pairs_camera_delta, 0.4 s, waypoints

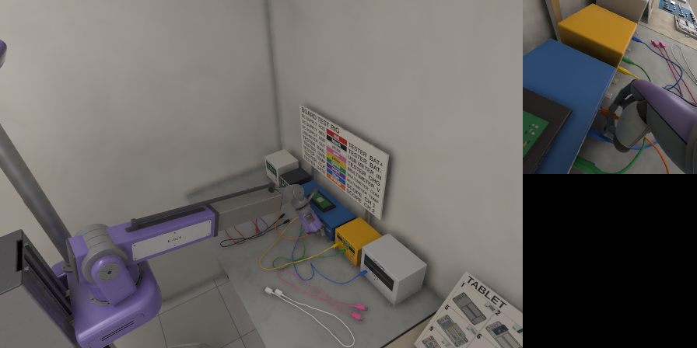R 254 250 1464, 28 52 80, 44 67 -60, 0, tips 16 38 105, 19 57 104, 7 33 70, -8 29 64, -17 31 56. Base. Camera 1098, -12 -81 -57

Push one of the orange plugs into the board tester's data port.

position x=+10 y=-4 z=+4 rotation rx=+0.3 ry=+2.4 rz=+1.6 thumb thumb_x=+3 thumb_y=+20 thumb_z=-20 index index_x=+4 index_y=-18 index_z=-13 middle middle_x=+0 middle_y=+0 middle_z=+0 ring ring_x=+0 ring_y=+0 ring_z=-1 little little_x=+0 little_y=+0 little_z=+1 | base forward=+0 left=+0 turn_left=+0.0
